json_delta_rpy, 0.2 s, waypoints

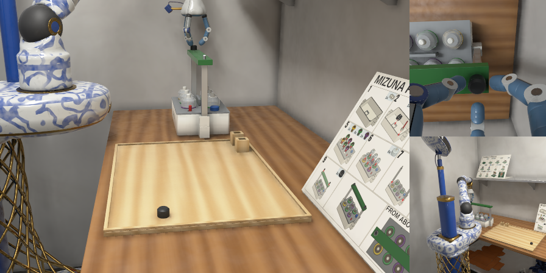R 520 350 277, 0 0 -100, 54 84 0, 34, tips 0 -25 146, 22 12 147, -22 13 146. Base. Camera 315 -1283 394, 14 95 -28, 99 -15 0

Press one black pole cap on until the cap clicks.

{"arm": {"position": {"x": -0.5, "y": -1.0, "z": -8.1}, "thumb": {"thumb_x": 0.0, "thumb_y": 0.1, "thumb_z": 0.2}, "index": {"index_x": -0.6, "index_y": -0.2, "index_z": -0.1}, "middle": {"middle_x": -0.1, "middle_y": -0.2, "middle_z": 0.4}}, "base": {"forward": 0.1, "left": 0.2, "turn_left": 0.0}}
